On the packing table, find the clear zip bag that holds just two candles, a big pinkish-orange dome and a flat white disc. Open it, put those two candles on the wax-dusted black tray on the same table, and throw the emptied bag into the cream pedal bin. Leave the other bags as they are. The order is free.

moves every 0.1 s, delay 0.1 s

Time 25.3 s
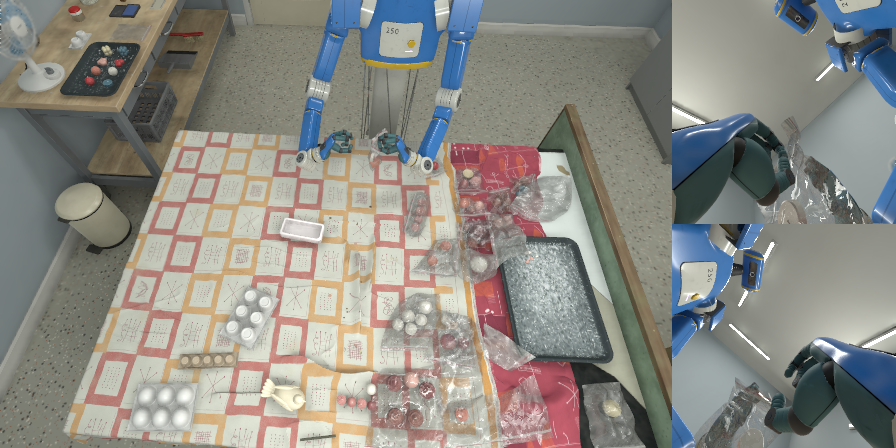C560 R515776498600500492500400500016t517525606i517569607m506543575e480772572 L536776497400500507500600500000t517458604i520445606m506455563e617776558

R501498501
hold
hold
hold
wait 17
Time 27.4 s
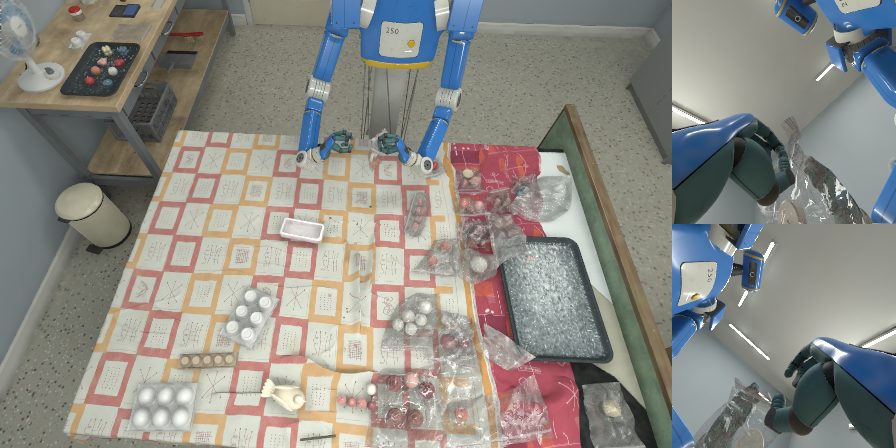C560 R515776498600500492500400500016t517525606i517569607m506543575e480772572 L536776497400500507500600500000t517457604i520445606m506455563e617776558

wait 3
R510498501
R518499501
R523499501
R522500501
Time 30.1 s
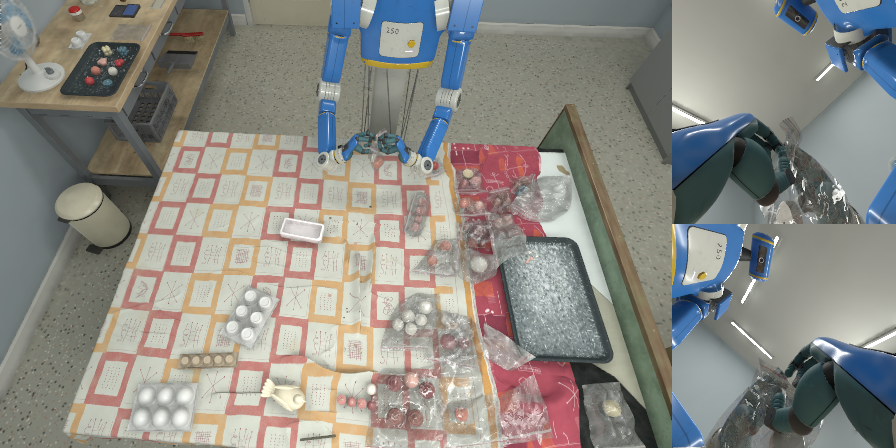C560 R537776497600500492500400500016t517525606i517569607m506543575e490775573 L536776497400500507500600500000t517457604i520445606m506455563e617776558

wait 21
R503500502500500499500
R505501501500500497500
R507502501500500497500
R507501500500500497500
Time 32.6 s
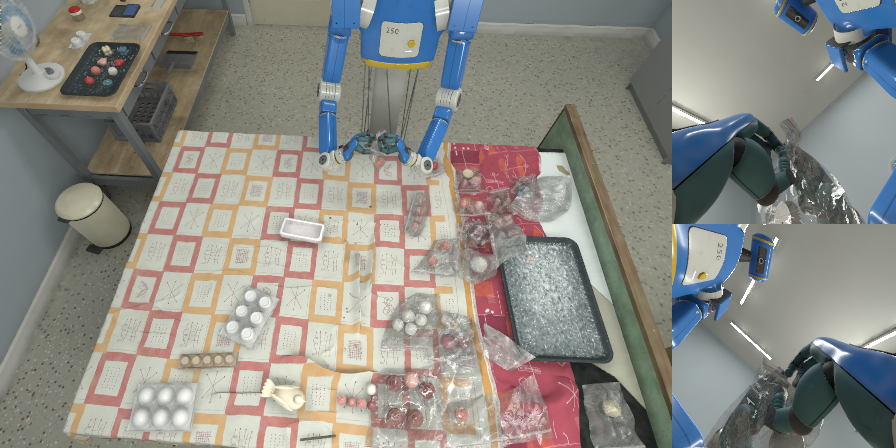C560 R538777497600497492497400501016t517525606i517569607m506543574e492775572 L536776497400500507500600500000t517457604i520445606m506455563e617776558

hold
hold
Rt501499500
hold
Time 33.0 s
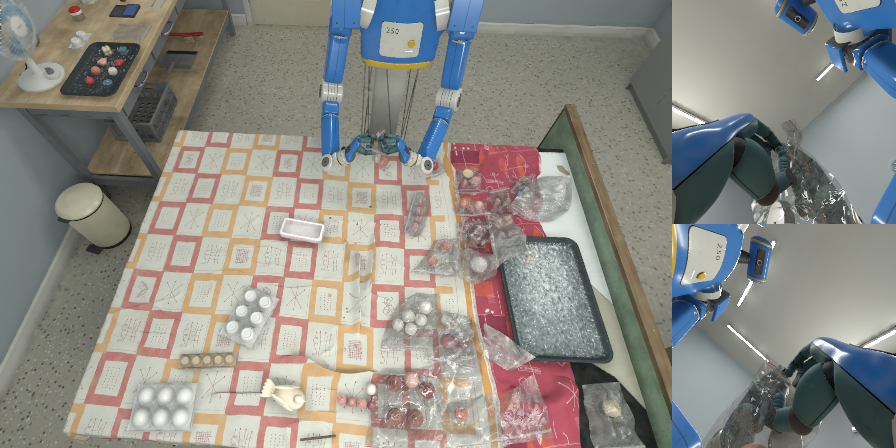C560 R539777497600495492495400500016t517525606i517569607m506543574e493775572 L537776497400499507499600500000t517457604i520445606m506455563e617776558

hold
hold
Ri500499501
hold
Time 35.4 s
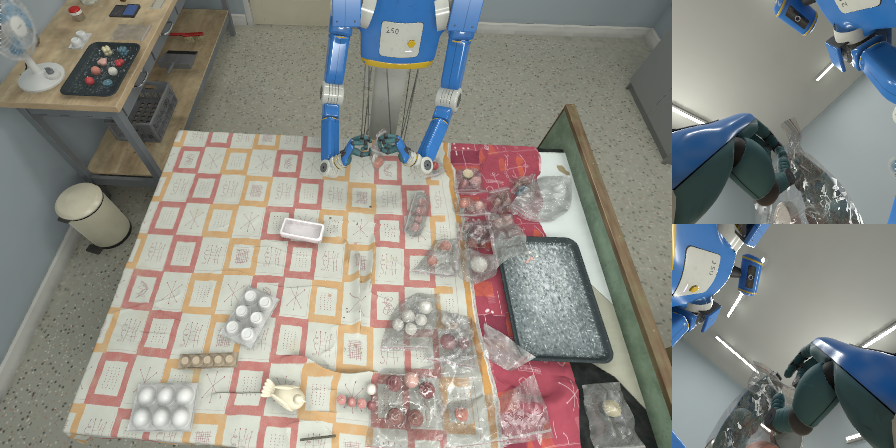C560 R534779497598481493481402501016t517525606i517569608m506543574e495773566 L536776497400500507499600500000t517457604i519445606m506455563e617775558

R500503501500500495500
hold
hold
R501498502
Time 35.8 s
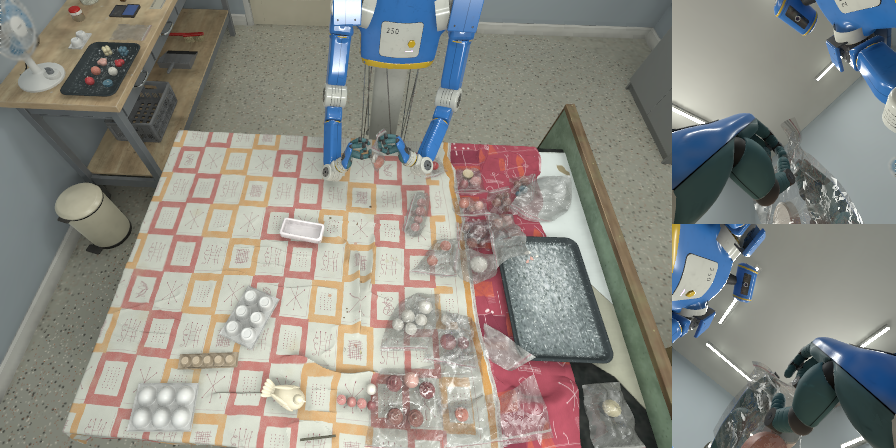C560 R533781497596474493474404502016t517525606i517569608m506543574e497771562 L536776497400499507499600500000t517457604i519445606m506455563e617775558

R500498502 L500497501500500501500
R499493501500500503500 L501492501500500506500
R497488501500500506500 L501487501500500511500
R495486502500500507500 L499484502501500514500
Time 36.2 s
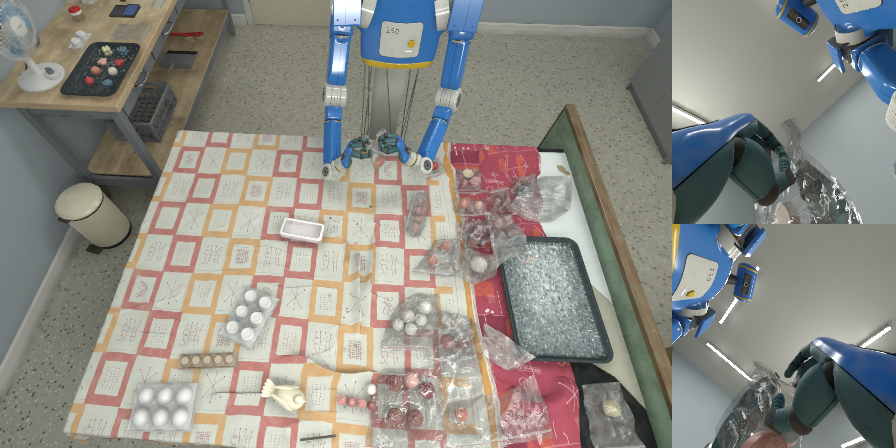C560 R533780497597475493475403502016t517525606i517569608m506543574e497772563 L536775497400496507496600500000t517458604i519445606m506455563e616775558

R494485502500500506500 L499484502501500514500
R496486501500500506500 L499485502501500513500e488497493
R498488501500500506500 L500487501500500512500e493495491
R502490501500500504500 L501490501500500510500e495496492
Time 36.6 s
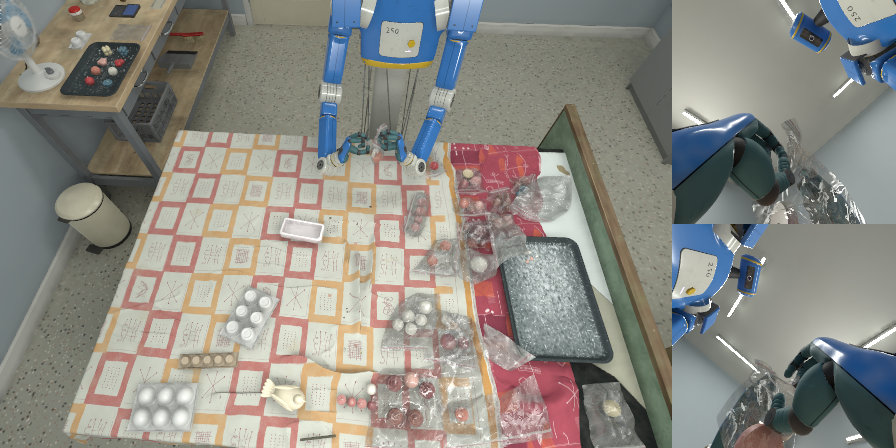C560 R531775497599486493486401501016t517525606i517569608m506543574e491775571 L536767497404475507475597502000t517458604i519445606m506455563e609774557

R504492501500500503500 L501492501500500507500e496497494
R506493501 L501495501
R508495501 L500497501500500502500
R510496501
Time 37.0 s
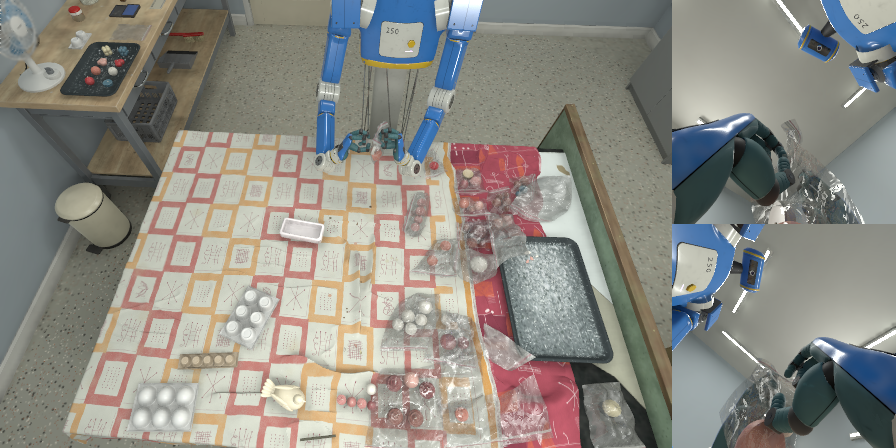C560 R532772497599490493490401501016t517525606i517569608m506543574e490775572 L536765497406467507467594502000t517458604i519445606m506455563e609773556

R510496501 L501498501
R510496501
R509497501t501500500e501500499
R506497501
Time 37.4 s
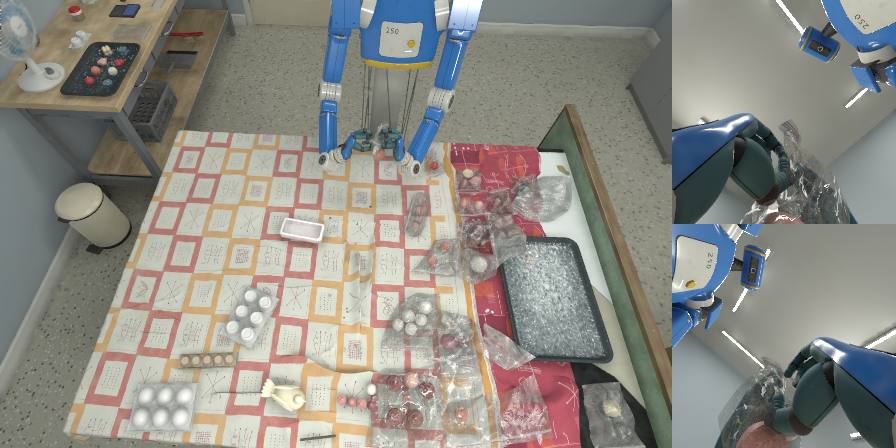C560 R536771497599490493490401501016t517525606i517569608m506543574e492776573 L536765497406466507466594502000t517458604i519445606m506455563e608773555

hold
hold
hold
hold
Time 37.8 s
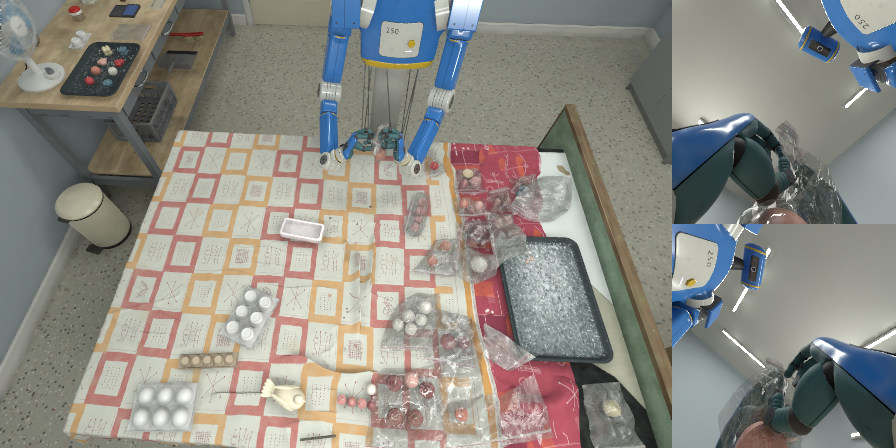C560 R537771497599490493490400501017t518525606i517569608m506543574e492776573 L537765497406466507466594502000t517458604i519445606m506455563e609773555

R505498500
R507498500
R509498500500501499500t499500501
R509498500
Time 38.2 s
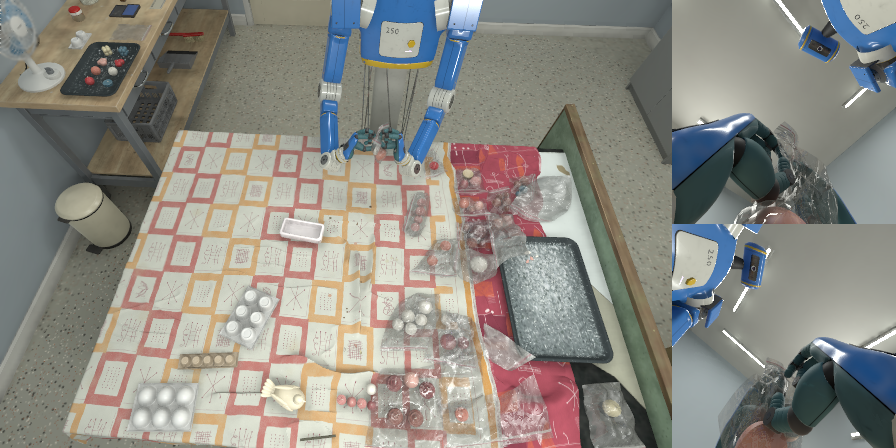C560 R537771497599490493490400501017t518525606i517569608m506543574e492776573 L537765497406466507467594502000t517458604i519445606m506455563e609773555

L498498502
R506498501t499500500i500501500
hold
hold
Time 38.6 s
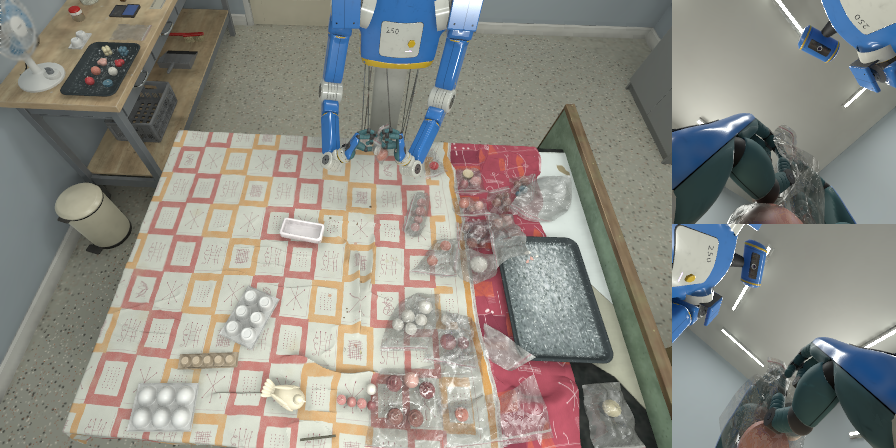C560 R539771496599490492490401501017t517525607i517569607m506543574e493776573 L537765496406467507467594502000t517458604i519445606m506455563e609774555

R504498501
hold
Rt500502500i500499500
Rt500505500i500495500
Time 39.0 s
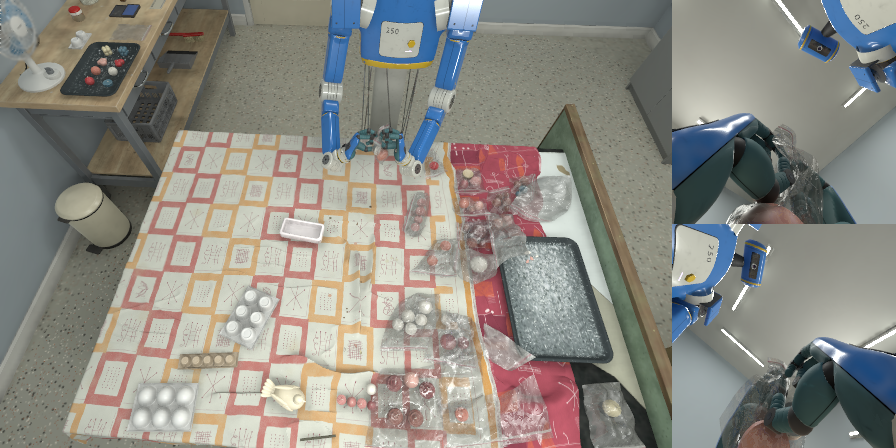C560 R539771496599490492490401501017t517525607i517569607m506543575e493776573 L537765496406467507467594502000t517458604i519445606m506455563e609774555

hold
hold
Ri501495500
Ri501495500
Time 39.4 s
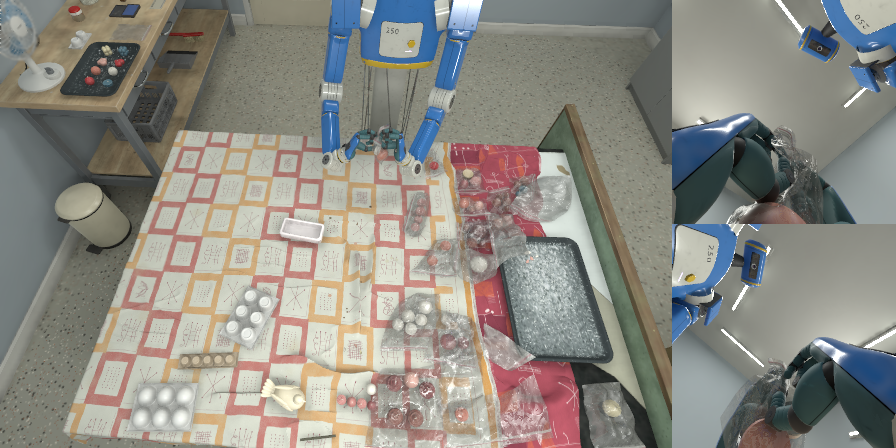C560 R539771496599490492490401501012t517527607i517565608m506543574e493776573 L537765496406467507467594502000t517458604i519445606m506455563e609774555

Rt500499500i501495500
Rt500500499i500499499
Rt501509496i501492496m500500498
Rt501517493i502486492m500500497
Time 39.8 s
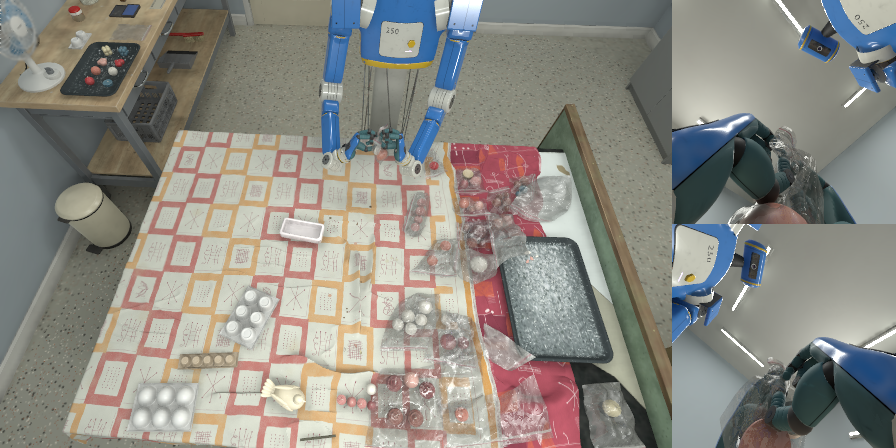C560 R539771496599490492490401501011t517527606i518563607m506543574e493776573 L537765496406467507467594502000t517458604i519445606m506455563e609773555

Rt502520491i503483490m500500497
Rt502517493i503485493m500500497
Rt502512496m500500497
Ri501489495m500500497
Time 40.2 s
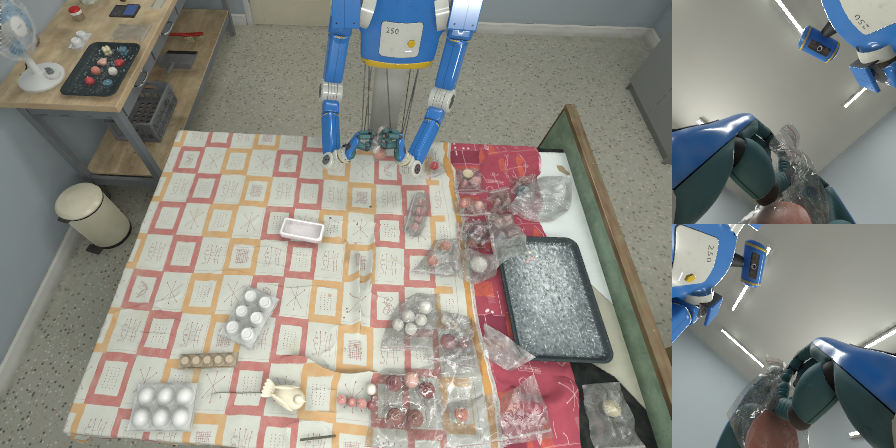C560 R539771496599490492490401501000t519540601i520554604m506543570e493776573 L537765497406467507467594502000t517458604i519445606m506455563e609773555

Rt501510496i502488494m500500497
Rt501511495i502486493m500500497
Rt501512494i502485492m500500497
Rt501513494m500500497
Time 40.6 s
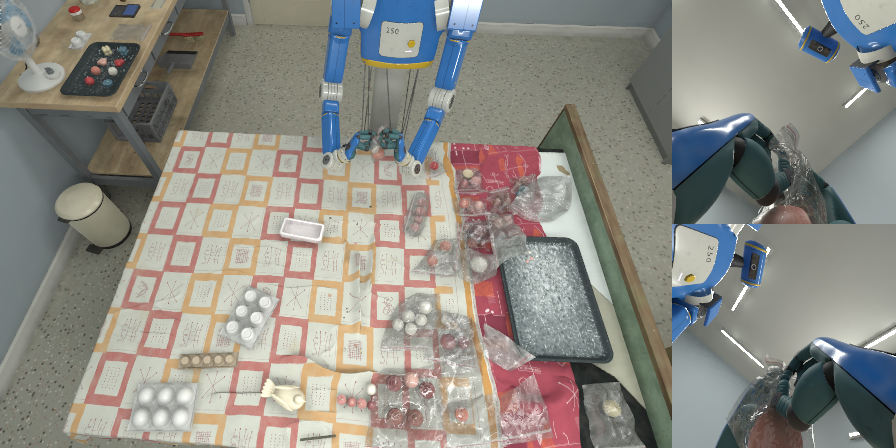C560 R539771496599489492489401501000t520541602i520553606m506543566e493776573 L537765496406466507466594502000t517457604i519445606m506455563e609773555

Rt501514493i503484490
Rm500501498
Ri503483489
R502498501t501515492m500501499
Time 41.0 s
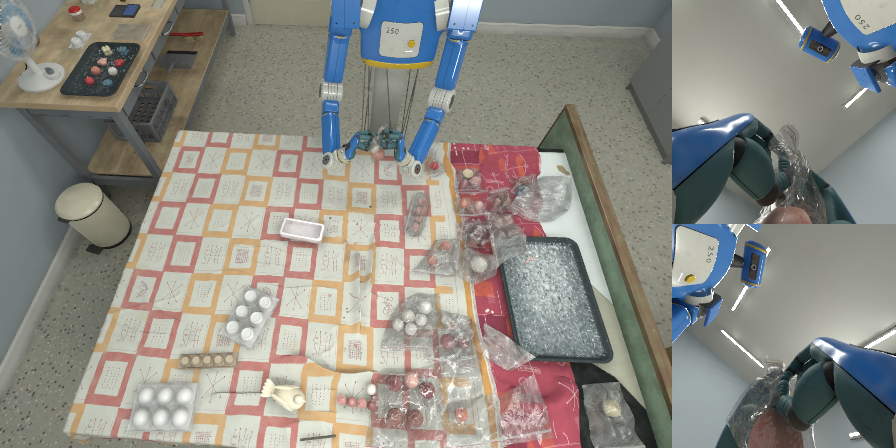C560 R539771496599489492489401501000t519541603i519553607m506544563e493776573 L537765496406466507466594502000t517457604i519445606m506455563e609773555

R499498501
R497498501t501515491
R496498501i503482488
R496498501t501516490
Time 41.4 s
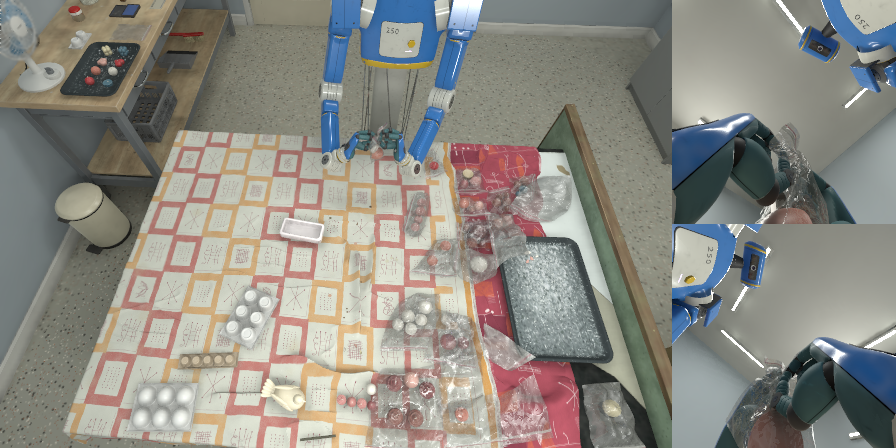C560 R538771496599489492489401501000t519541604i519553608m506545563e493776573 L537765497406466507466594502000t517458604i519445606m506455563e608773555

R495497501500499500500
R495497501t502517489i504482486
R494497501
R494498502
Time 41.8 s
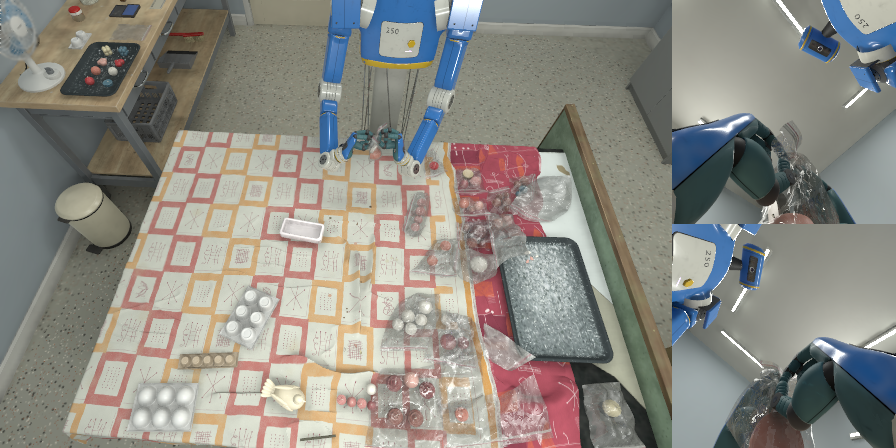C560 R535770497599489493489401501000t519541605i519552608m506545563e491775573 L536765497406466507466594502000t517458604i519445606m506455563e608773555

R495498502
R497498501
R499498501
hold
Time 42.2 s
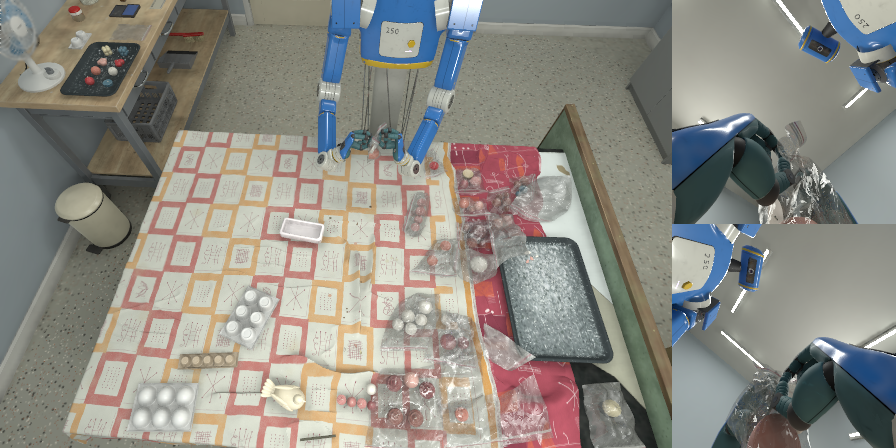C560 R533770497599489493489401501000t519541605i519552608m506545563e491775573 L536764497406466507466594502000t517458604i519445606m506455563e608773555

hold
R492497502t501515491i504484488m500500501
R484495503502501501500t499502498i501498495m500501503
R483495503505501501500t497484502i498517499m500499508
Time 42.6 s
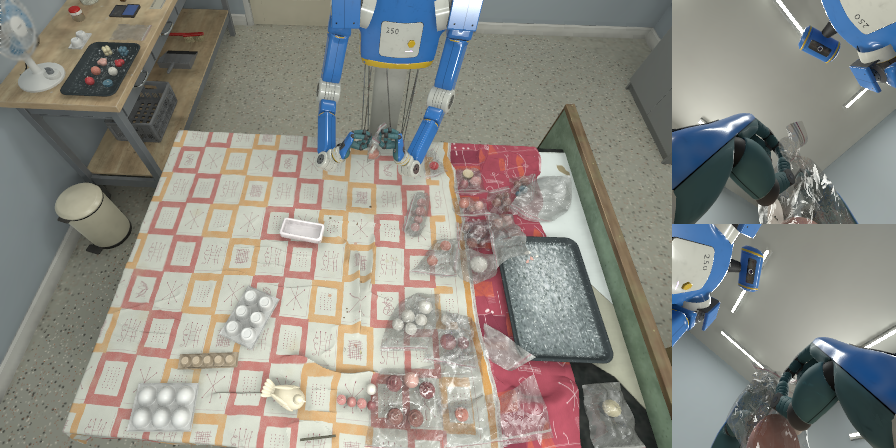C560 R531770497599490493490401501000t519541605i519552608m506545563e489775574 L536765497406466507466594502000t517458604i519445606m506455563e608773555

R487495503508501501500t496477502i497524500m500499506e497504513
R492495502512501502500i497522501e500505517
R497495502515501502500t499488501i499511500m500500505e502507521
R499495502518502502500t500496500e504507524
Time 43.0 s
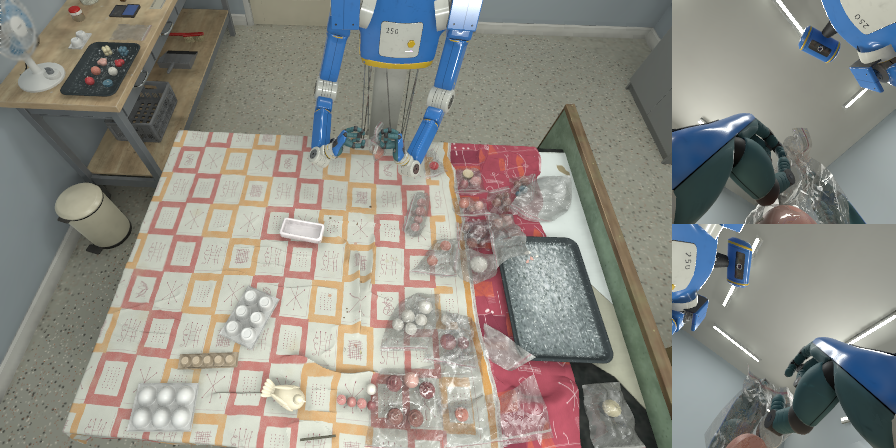C560 R526769498599492490491401489023t515521607i516574608m506544570e488777579 L536765497406466507466594502000t517458604i519446606m506455563e608773555

R500495502519502502500i500501500
R500495502519502503500
R500495502518502503500
R499495501518502502500
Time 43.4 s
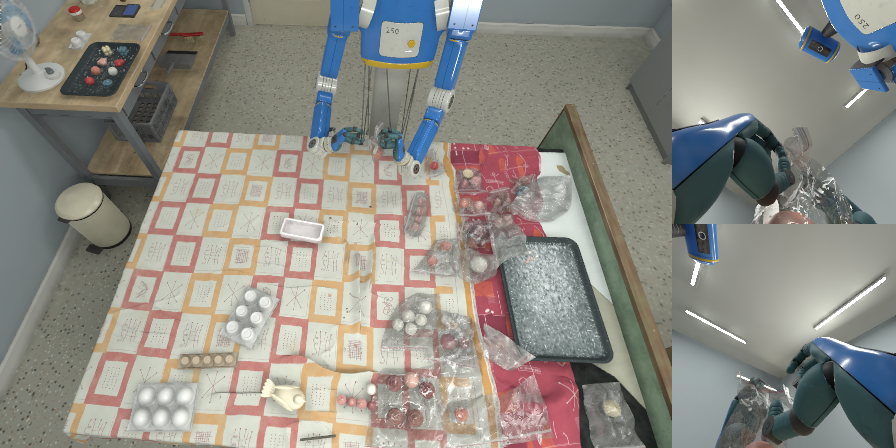C560 R526767498599499487494407463029t516517607i516577607m506544574e488779589 L536765497406466507466594502000t517458604i519446606m506455563e608773555

R499496501519502502500
R500496502519502503500
R501496502518502503500
R502496501518502503500
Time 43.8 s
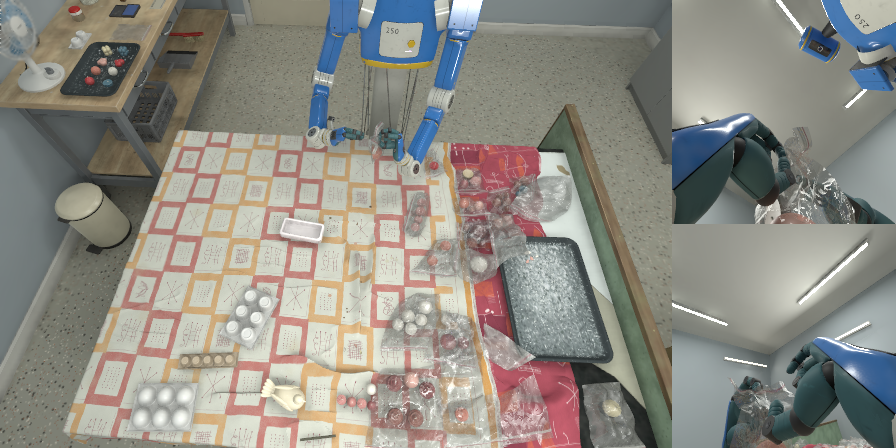C560 R525766498599507485495423437029t516517607i516577607m506544574e482778600 L536765497406466507466594502000t517458604i519446606m506455563e608773555

R503497501519502503500
R504498501519502503500e474490511
R505499501519502503500e471487508
R505498501518502503500e469484503
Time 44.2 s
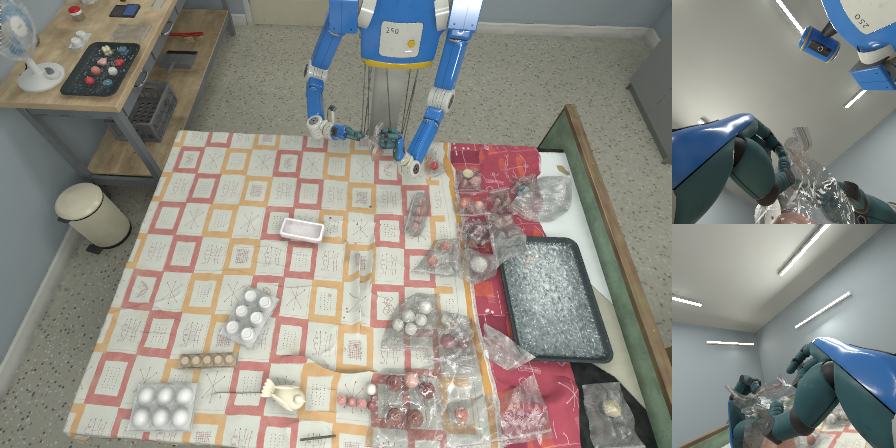C560 R526766498598514485496443418029t516517607i516577607m506544574e472774605 L536764497406466507466594502000t517458604i519446606m506455563e608773555

R506498501518502503500
R506499501519502503500
R506499500519502503500
R506499500518502503500
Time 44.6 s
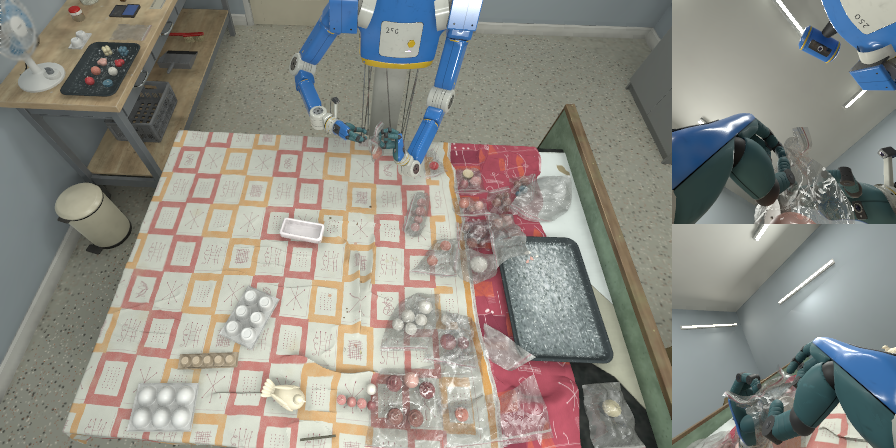C560 R528766498597521487495464407029t516517607i516577607m506544574e461768605 L536765497406466507466594502000t517458604i519446606m506455563e608773555

R506499501518502503500
R506498501519501503500
R505498501518501502500
R502499500511502502500
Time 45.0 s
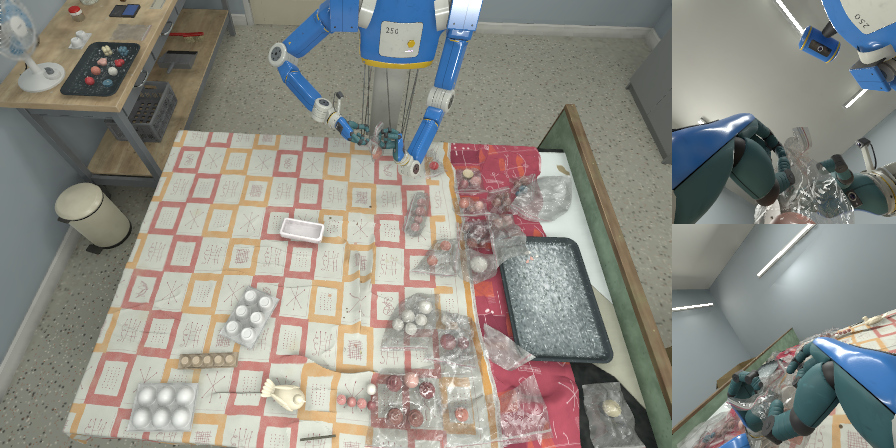C560 R531767498596527492494493400029t516517607i516577607m506544574e438742591 L536764497406466507466594502000t517458604i519446606m506455563e608773555

R501499500504501501500
hold
hold
hold
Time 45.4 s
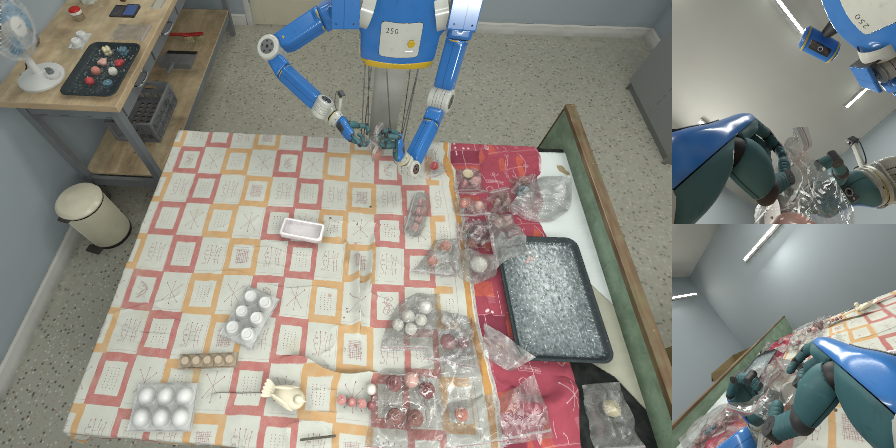C560 R531767497596528493493500400029t516517607i516577607m506544574e436737588 L536765497406466507466594502000t517458604i519446606m506455563e608773555

R501499501
hold
hold
hold
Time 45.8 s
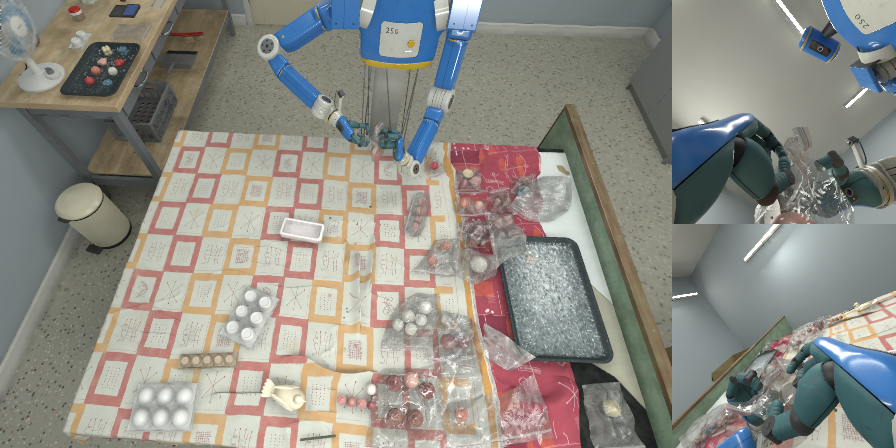C560 R531767498596529493493500400029t516517607i516577607m506544574e436737588 L536765497406466507466594502000t517458604i519446606m506455563e608773555

hold
hold
hold
hold
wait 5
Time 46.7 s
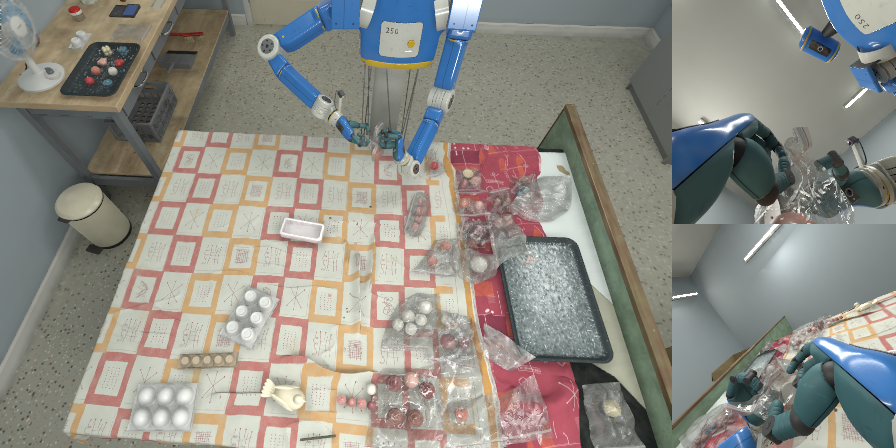C560 R531767498596529493493500400029t516517607i516577607m506544574e436737588 L536765497406466507466594502000t517458604i519446606m506455563e608773555

hold
hold
hold
hold
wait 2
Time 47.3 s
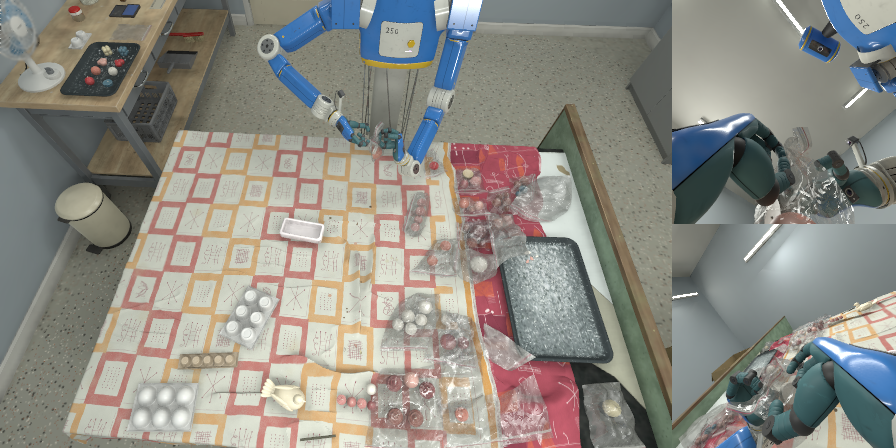C560 R531767498596529493493500400029t516517607i516577607m506544574e436737588 L536765497406466507466594502000t517458604i519446606m506455563e608773555

hold
hold
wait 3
R505501501
R508504501
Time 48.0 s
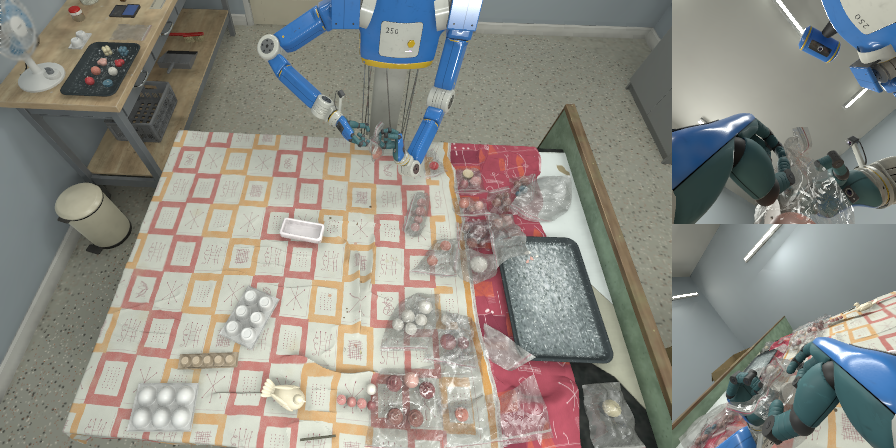C560 R531767498596529493493500400029t516517607i516577607m506544574e436737587 L536765497406466507466594502000t517458604i519446606m506455563e608773555

R510505501
R511504501
R511503500
R510502500
